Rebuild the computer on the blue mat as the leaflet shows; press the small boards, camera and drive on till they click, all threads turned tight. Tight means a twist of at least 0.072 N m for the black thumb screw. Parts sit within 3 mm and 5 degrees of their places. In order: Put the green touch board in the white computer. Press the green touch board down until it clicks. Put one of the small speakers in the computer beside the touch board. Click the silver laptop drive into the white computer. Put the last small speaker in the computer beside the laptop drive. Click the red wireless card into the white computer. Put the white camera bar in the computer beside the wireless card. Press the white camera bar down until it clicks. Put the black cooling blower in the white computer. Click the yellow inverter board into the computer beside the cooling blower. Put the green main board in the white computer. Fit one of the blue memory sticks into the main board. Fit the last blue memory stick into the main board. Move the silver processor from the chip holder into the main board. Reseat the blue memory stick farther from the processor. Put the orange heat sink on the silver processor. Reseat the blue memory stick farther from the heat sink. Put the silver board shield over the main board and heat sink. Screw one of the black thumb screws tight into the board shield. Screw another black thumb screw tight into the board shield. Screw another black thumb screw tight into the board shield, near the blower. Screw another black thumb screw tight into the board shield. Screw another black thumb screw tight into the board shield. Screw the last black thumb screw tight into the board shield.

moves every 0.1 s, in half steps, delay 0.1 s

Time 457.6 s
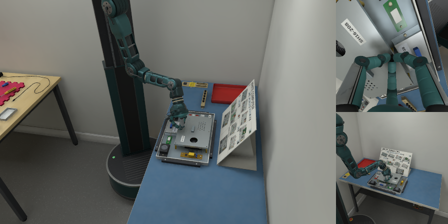C538 R508746527500600500468500595007t500488651i510506651m491505651e448682581

hold
hold
R500500500500516500500
R500500500500534500500
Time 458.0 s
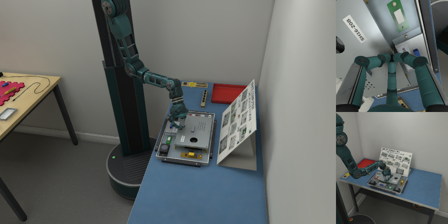C538 R508746527500600500464500593007t500488651i510506651m491505651e448682581

R500500500499542502500
R498500499499542502500
R499500497500542500500m522487483
R498500499500542500500
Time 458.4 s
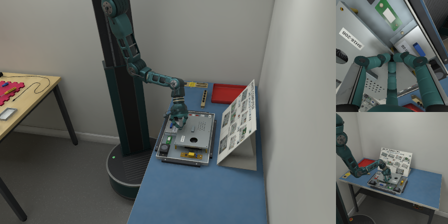C538 R508746527500600500492500600007t500487651i510506651m491505651e451681580

R498500499500542500500
R498500499500540500500t500514492i483490489m518490488
R498498499501526503500t500505498i494496497m506496497
Rt500499500i501500500m499500500
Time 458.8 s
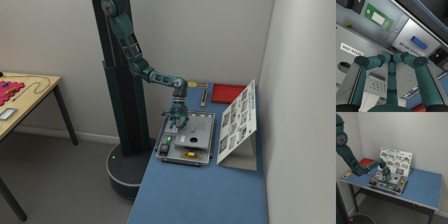C538 R508746527501600500520500598007t500488651i510506651m491505651e455680579

Rt500499500i501501500
Rt500498499i501501499m499501499
Rt500498499i502501499m499501499
Rt500496500i503502500m498501499
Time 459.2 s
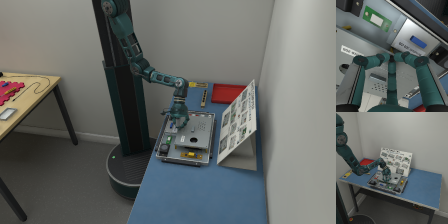C538 R508746527500600500522500598012t500485651i512507651m488507652e456680578

Rt500498500
hold
Rt500500501i502501501m497502501
Rt500498501i502501501
Ri502501501m497502501
Rt500498501i502501501
R500496500
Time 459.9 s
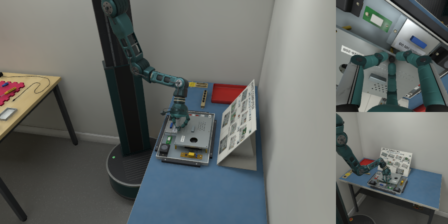C538 R508746527499600500522500598020t500481652i516509652m484509652e456680578

R500484500
R500472500t500499500
R500478500
hold
